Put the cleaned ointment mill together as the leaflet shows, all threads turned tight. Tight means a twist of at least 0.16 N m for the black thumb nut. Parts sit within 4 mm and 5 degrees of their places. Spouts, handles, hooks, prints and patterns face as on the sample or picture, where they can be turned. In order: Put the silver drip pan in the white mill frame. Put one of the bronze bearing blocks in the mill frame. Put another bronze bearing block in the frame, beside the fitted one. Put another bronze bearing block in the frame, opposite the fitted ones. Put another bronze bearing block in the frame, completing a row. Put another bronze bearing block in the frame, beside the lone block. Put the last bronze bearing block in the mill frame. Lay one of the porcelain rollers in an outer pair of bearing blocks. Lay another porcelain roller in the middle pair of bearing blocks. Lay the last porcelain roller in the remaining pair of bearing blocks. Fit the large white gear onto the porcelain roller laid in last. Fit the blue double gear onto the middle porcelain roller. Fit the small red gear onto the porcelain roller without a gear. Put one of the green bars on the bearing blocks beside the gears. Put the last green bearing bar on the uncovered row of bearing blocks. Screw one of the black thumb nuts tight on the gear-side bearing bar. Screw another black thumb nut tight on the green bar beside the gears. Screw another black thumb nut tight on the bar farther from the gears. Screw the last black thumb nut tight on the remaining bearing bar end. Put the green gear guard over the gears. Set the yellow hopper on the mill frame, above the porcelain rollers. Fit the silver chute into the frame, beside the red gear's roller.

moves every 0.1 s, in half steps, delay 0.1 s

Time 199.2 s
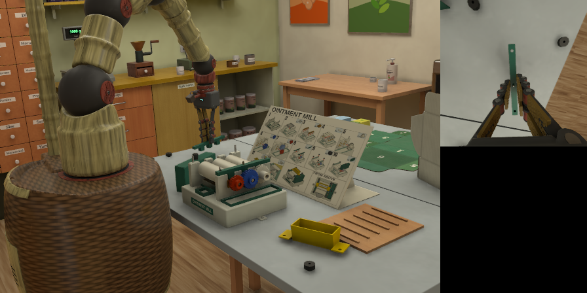C516 R483614684500600501424500565013e450477608

R507442404498508500500
R507448404498508500500
R506452402498508500500
R506454400498508500500
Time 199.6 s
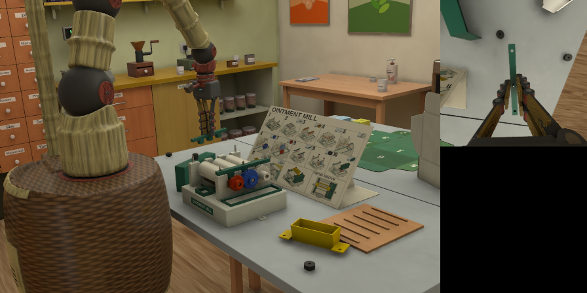C516 R484603664500600501428499569013e448464592

R507456396498508500500
R507458396498508500500
R507462396496508499500
R507464396496508499500
